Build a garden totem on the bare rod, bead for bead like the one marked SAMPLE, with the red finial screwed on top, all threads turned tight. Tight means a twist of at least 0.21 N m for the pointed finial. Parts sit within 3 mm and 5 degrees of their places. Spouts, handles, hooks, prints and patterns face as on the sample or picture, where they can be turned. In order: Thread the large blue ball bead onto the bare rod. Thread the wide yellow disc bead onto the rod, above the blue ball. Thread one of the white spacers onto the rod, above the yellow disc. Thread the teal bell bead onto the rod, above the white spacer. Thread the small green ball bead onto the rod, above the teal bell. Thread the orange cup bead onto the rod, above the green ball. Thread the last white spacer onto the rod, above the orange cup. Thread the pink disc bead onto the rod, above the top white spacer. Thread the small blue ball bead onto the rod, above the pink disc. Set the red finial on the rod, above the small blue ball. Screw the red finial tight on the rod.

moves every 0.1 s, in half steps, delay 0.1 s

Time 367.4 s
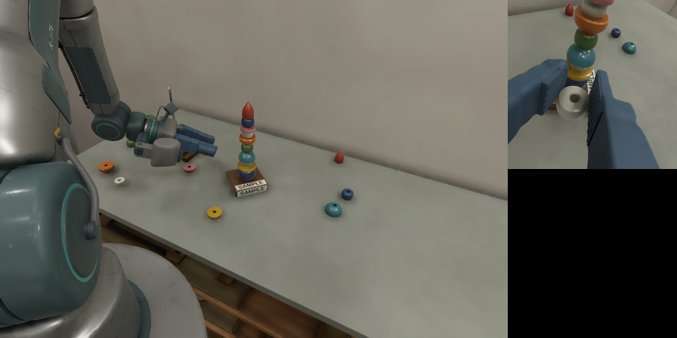C537 R480605417591539514515499401025e431492372

R443444574
R447444577
R449444577
R449442577
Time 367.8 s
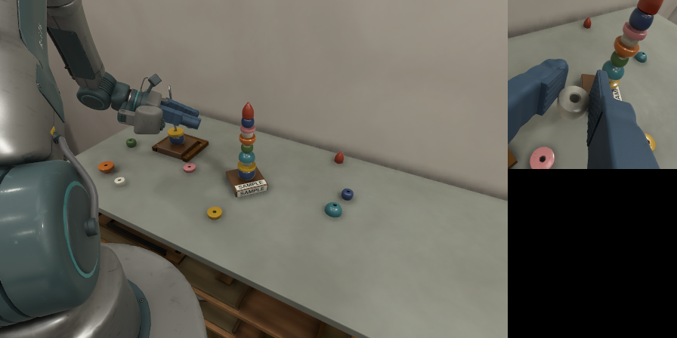C537 R467594434591539514515499401025e427492370

R449442575
R449442575
R451444575
R458452570
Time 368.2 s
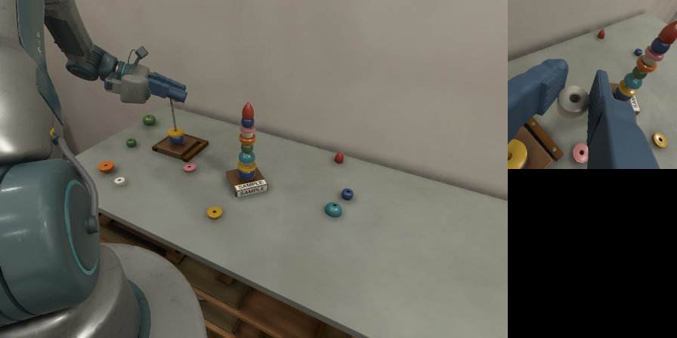C537 R458583449591539513515499401025e423497372

R464464559
R475482541
R486498522
hold
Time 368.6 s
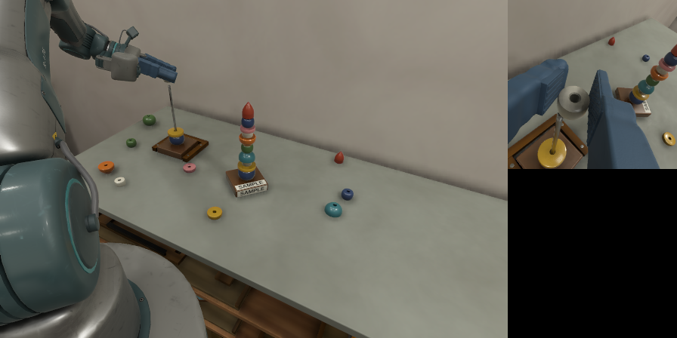C537 R448575465591539513515499401025e420506376

hold
hold
R500498498
hold
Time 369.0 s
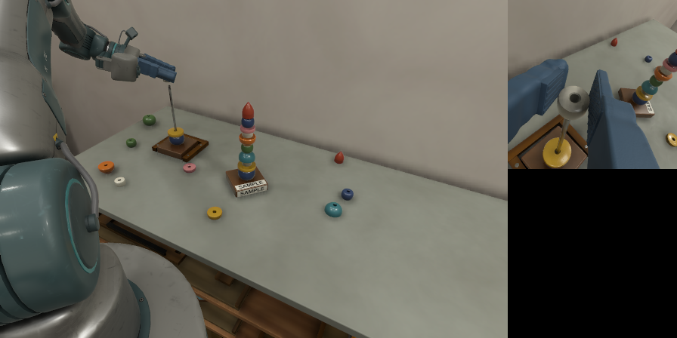C537 R447575466591539514516500401025e420508376

hold
hold
hold
R503496494
R503494494
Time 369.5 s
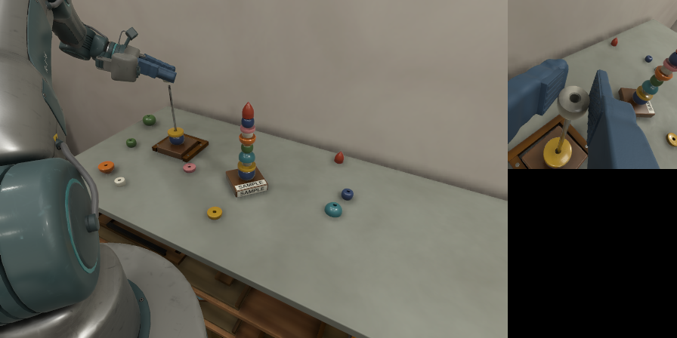C537 R447576466591539514516500401025e419508377

hold
hold
hold
R500506498
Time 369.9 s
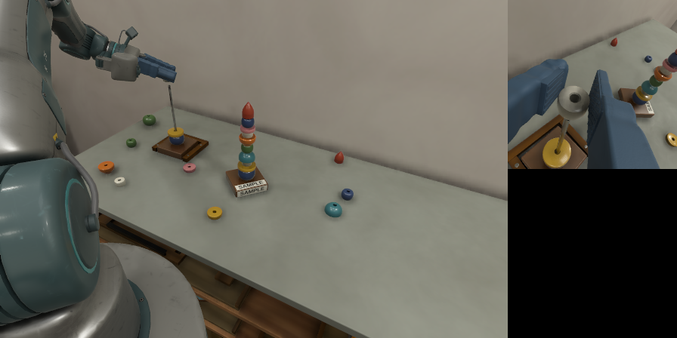C537 R447575466591539514516500401025e420508376

R502514498498500500500
R502518498
R500516498
R501522496
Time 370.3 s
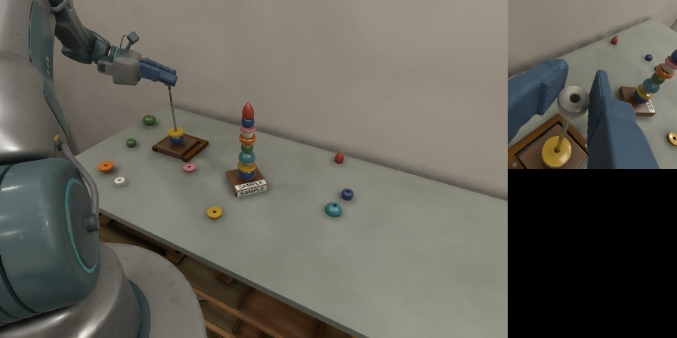C537 R448579466591539514516498401025e419510377

R501536496
R503556496
R501572496
R501582496
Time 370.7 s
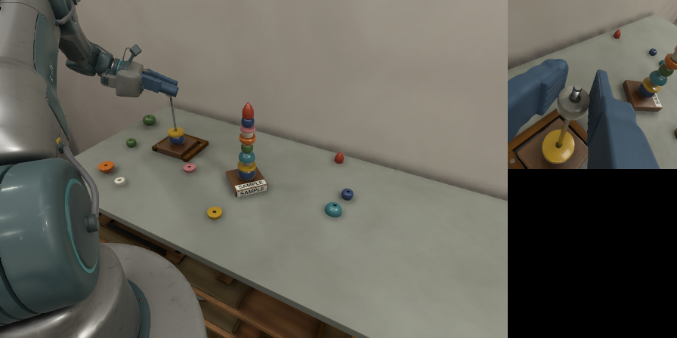C537 R448589466591539514515499401025e419515379

R501582496
R501582496
R501580496
R501570496
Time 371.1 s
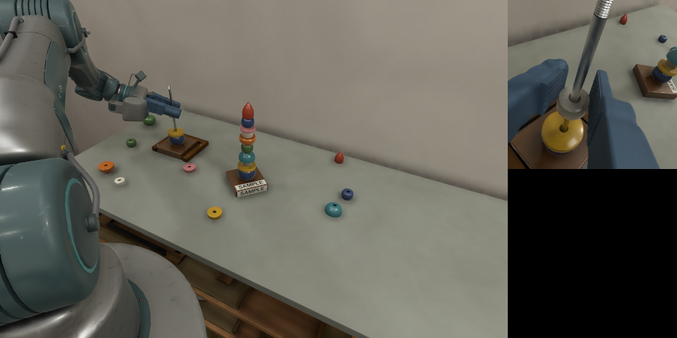C537 R448607466591539514515499401025e417528382

R501554496
R501534496
R500518498500498500520
R500506498
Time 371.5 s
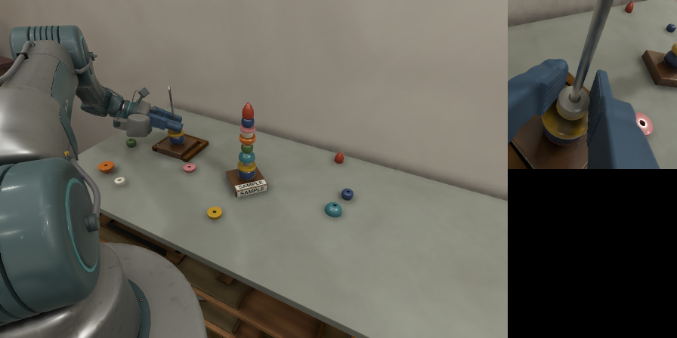C537 R448618466591539514516499401025e417538383

hold
hold
hold
hold
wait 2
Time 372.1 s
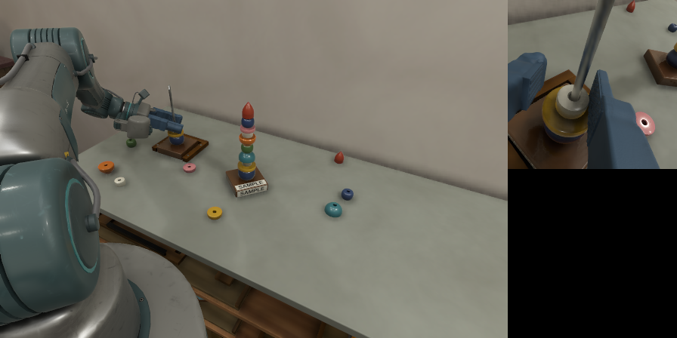C537 R447619466591539514516498401046e417539383

R492492488
R482488478
R473484454500494500500
R470482430500490500500
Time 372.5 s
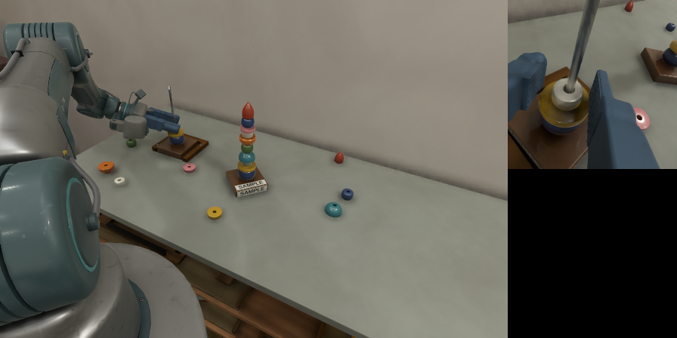C537 R445618463591539515517498401046e416537383

R476482408500488502500
R491486397500490502521
R508486392500492500500
R527486393500496500500
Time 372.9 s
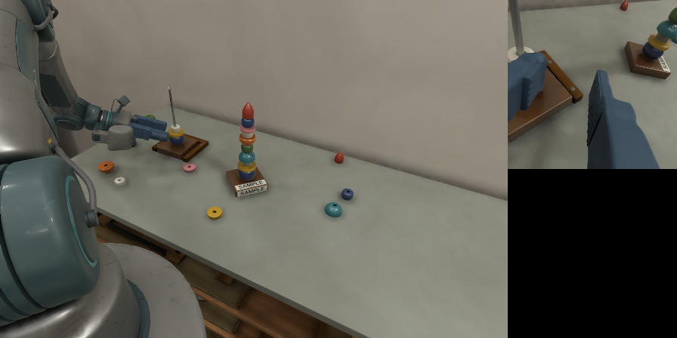C537 R441615443589539524526499403046e410517376

R542484396500498500500
R553482401
R562482406
R571484413499506502500
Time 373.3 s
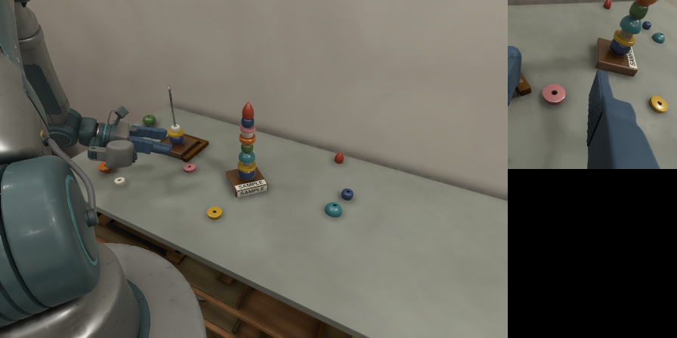C537 R450612422588538527529499404067e411502369

R580486418499508502500
R585486423498508499500
R588486429499508498500
R593488435500510500500
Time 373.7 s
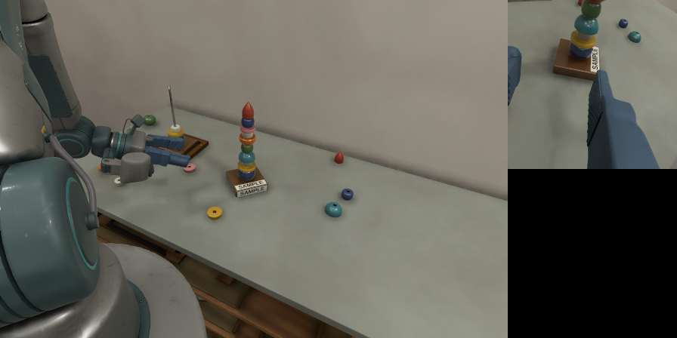C537 R467609405589539523525499403067e418493367

R598488440500510500500
R600490444500508500500
R602494452500508500500
R603496457500508500500
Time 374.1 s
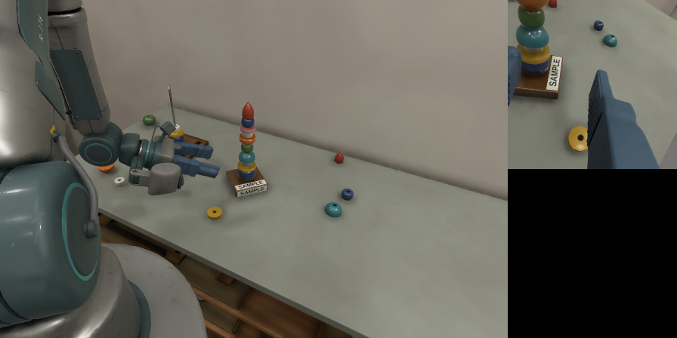C537 R488607393590539518520499402067e430488369

R606498462500508498500
R608502467500508498500
R608506474500506500500
R609508479500506500500
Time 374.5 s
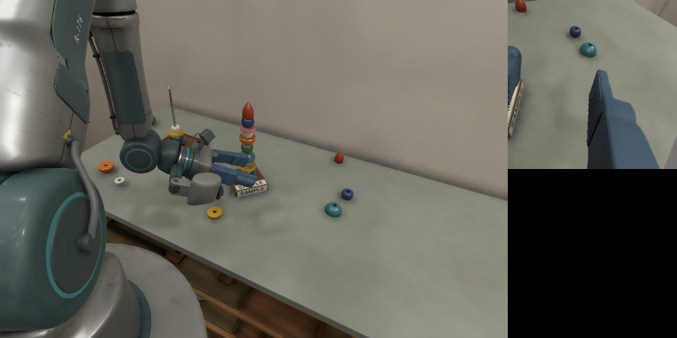C537 R510608386591539513514499401067e448488372

R610512484
R610516491500502498500
R609522496
R607526502
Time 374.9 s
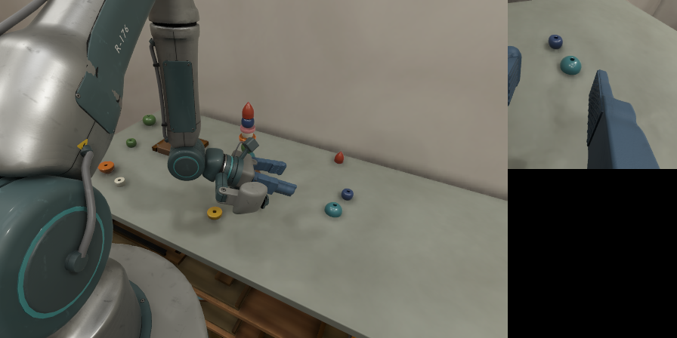C537 R534611383591539510512499401067e470490372

R604532508502498500500
R601536516502496500500
R588540521500494498500
R572542523500494498500
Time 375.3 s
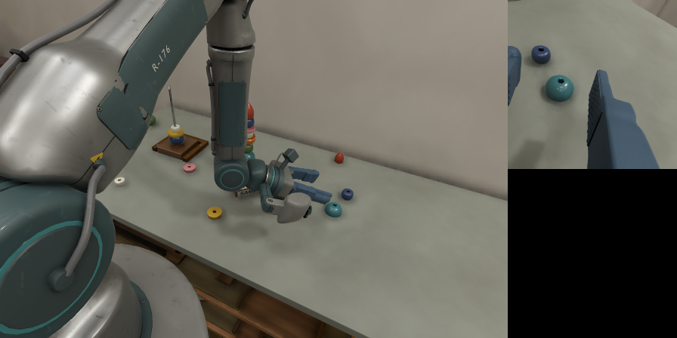C537 R556619385591540512513500401067e491498370

R546536517500494500500
R525524510
R507510505
hold
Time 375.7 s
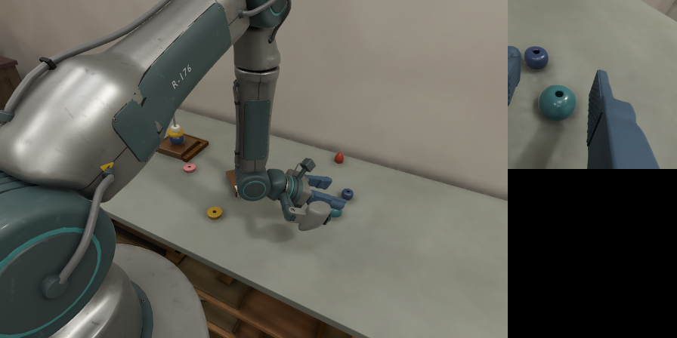C537 R565626388591539514516499401067e500506370

hold
R500498500
hold
R508500501
R516504503
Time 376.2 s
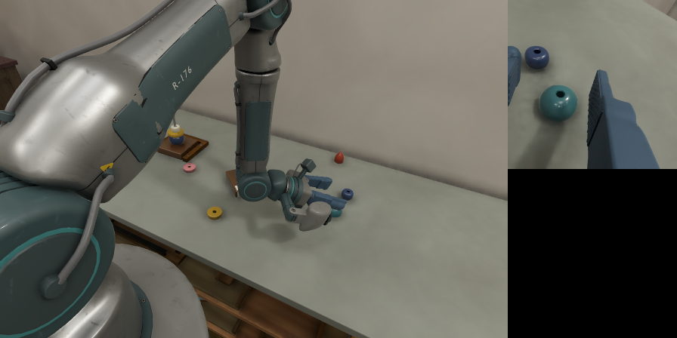C537 R565627388591539514516499401067e501507370

R524518504
R524532504
R514538502
R504536503
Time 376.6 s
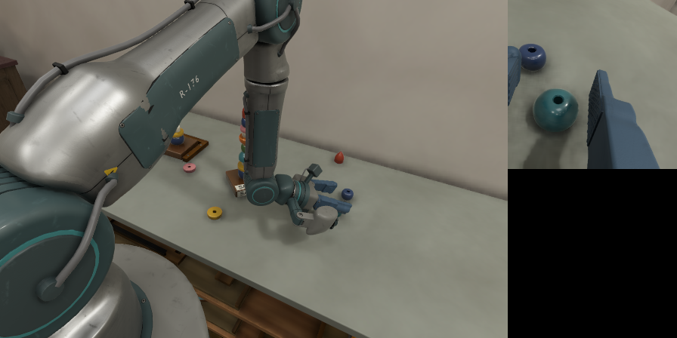C537 R570632389591540514516499401067e504511370

R499526504
R498516502
hold
hold
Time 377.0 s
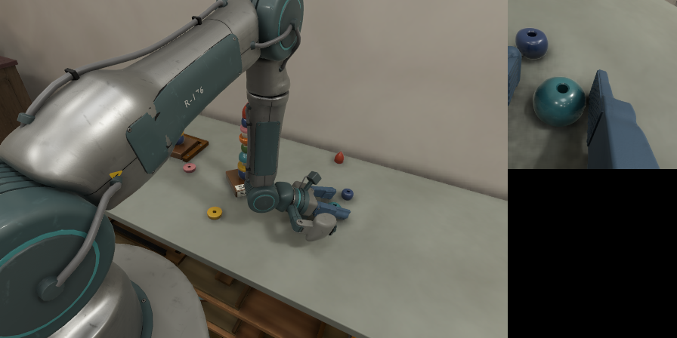C537 R570638390591539514516499401067e506517372

R498498498500500500460
R498498500500500500460
R498498500500500500460
R498496500502500500460
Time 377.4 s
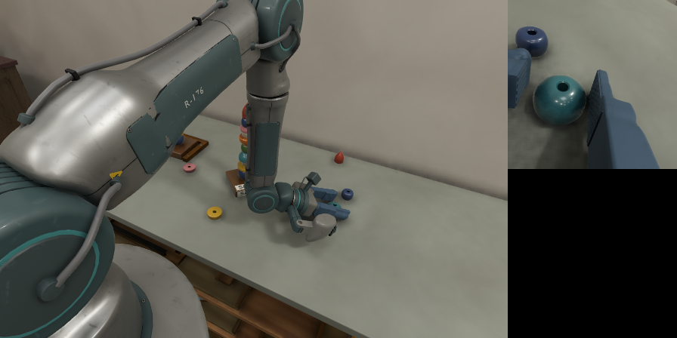C537 R570638390591539514516499401048e506518372

R498496500502500500490
R500496498500500500490
R500498498500500500490
hold
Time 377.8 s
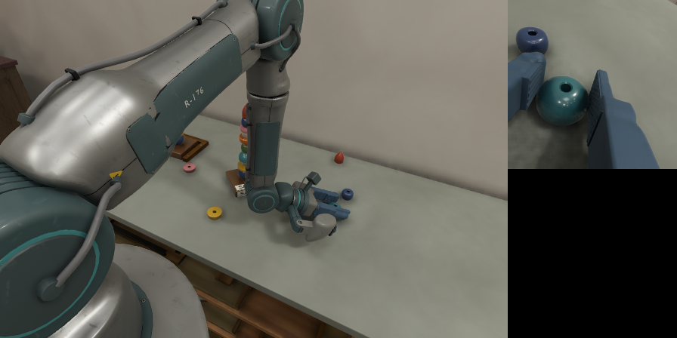C537 R570638390591540515516500401046e506517372

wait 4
R496498499
R494498501
hold
hold
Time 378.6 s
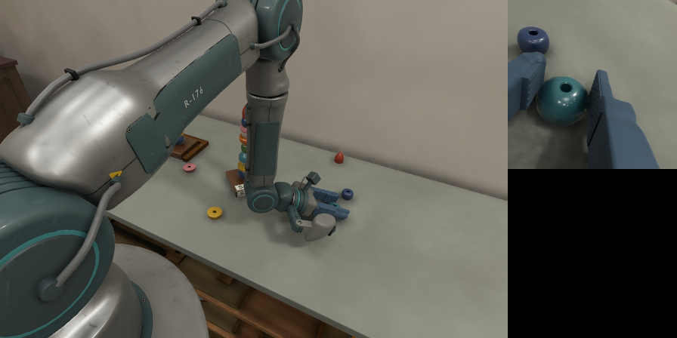C537 R570638391591540515516500401046e505518372

hold
R498486500500498500500
R497470504
R492442513500496498500
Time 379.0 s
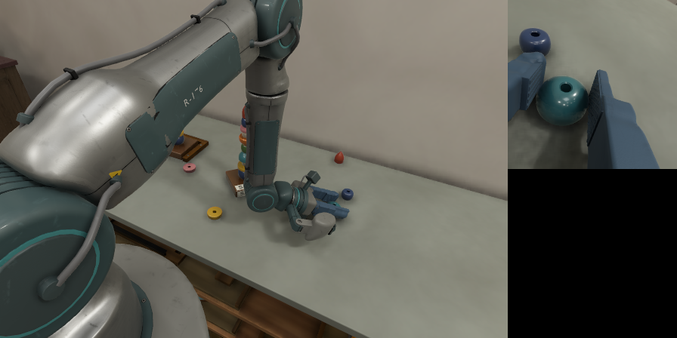C537 R570636391590540515517500401046e505517372

R484418522500494498500
R479402529500490500500
R475396534500490500500
R469394538500490500500
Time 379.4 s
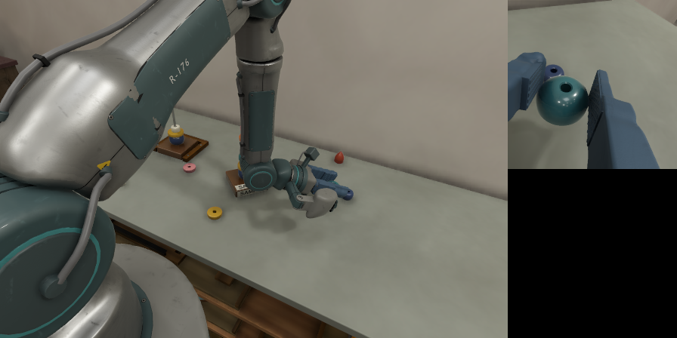C537 R566619396590540520522500403046e500502368

R465398541500490500500
R462400541502488501500
R458402542502490499500
R451404544501490498500
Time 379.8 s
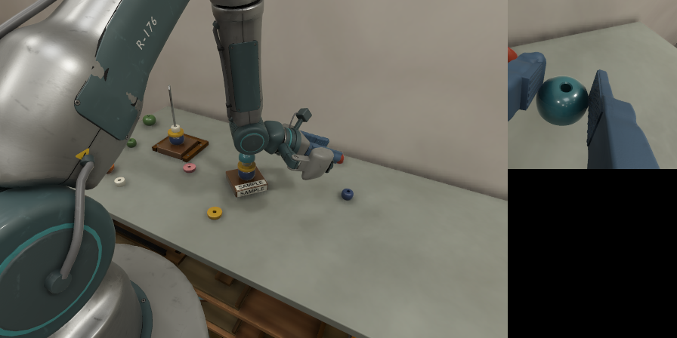C537 R559598405588540527530500405046e490484361

R446410546500490500500
R439416548500492500500
R432420550500492500500
R425430550502492501500
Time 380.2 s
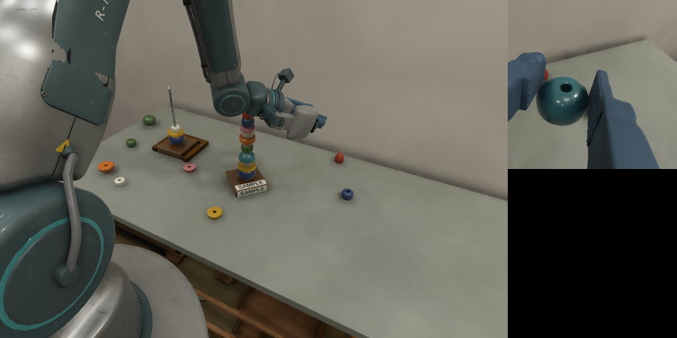C537 R547579415586540533536499407046e478471353

R419440549502494501500
R410452549501494498500
R405462551
R404474549500496500500
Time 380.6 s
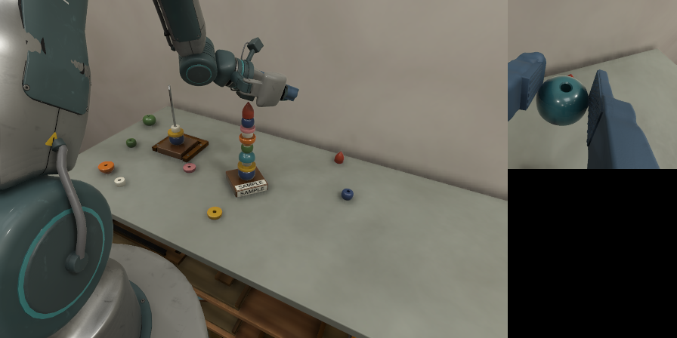C537 R529568426584539537540499408046e466465348

R400482549502496501500
R401490546502494501500
R399496546
R399502546500496500500
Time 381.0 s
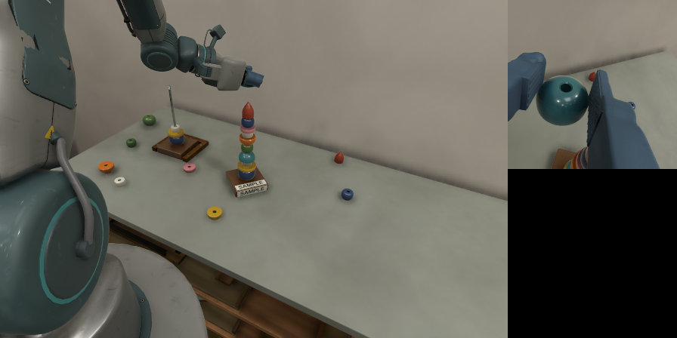C537 R507565437583539539543499410046e455466351

R399506545500494500500
R400510544502494501500
R402510546502494501500
R402512546500492500500
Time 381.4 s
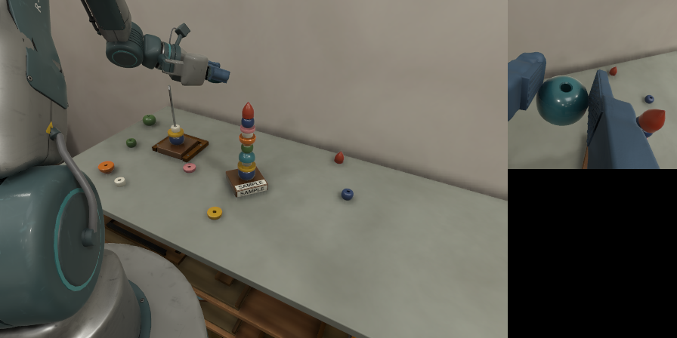C537 R485567448582539542545499411046e444471356

R402514546500490500500
R401514546502490501500
R403514547502490501500
R411516545502490501500
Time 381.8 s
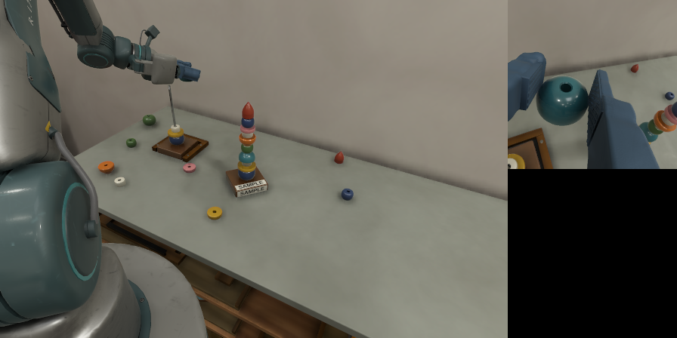C537 R463571458579539547551499414046e433478361

R424518540500490500500
R450516527500492500500
R472514513
R490508503502496501500
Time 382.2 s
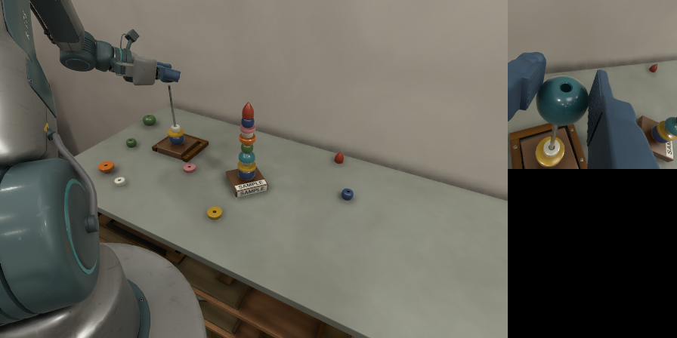C537 R449575466577539551555499417046e425486366

R498500499502498501500
hold
hold
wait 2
R505496496
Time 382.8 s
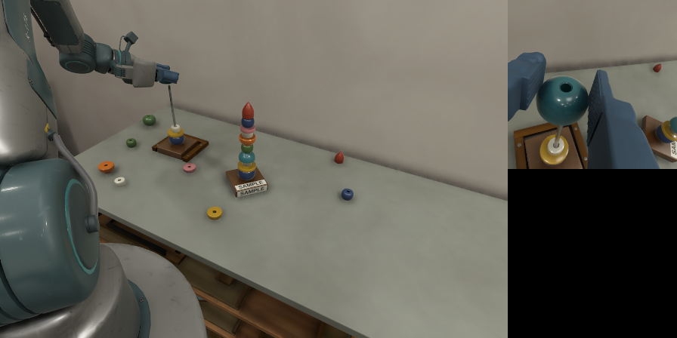C537 R448576467576539552556499417046e424487366

hold
hold
hold
R502502497
R502510497
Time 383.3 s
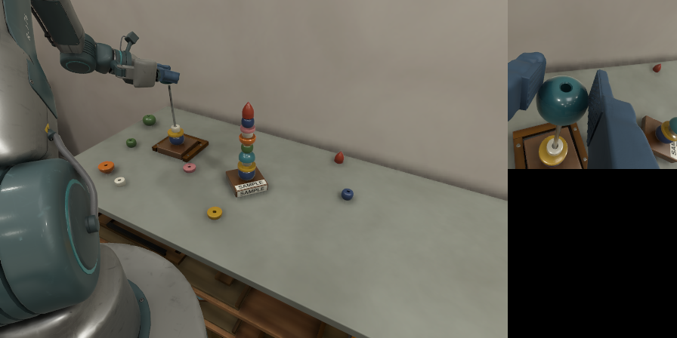C537 R449576467576539552556499417046e425487366

R502514497
R502514497
R502520497
R502530497
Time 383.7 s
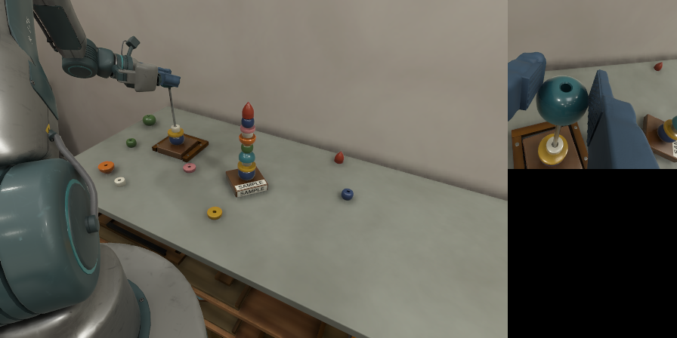C537 R449579467576539552556499417046e424489367

R499548497
R499564497
R499572497
R502574497
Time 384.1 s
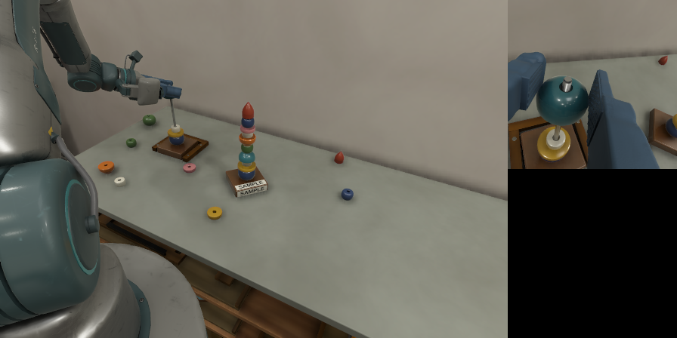C537 R449590467576539551556499417046e423496371

R502576497
R502574497
R499560497
R501544496
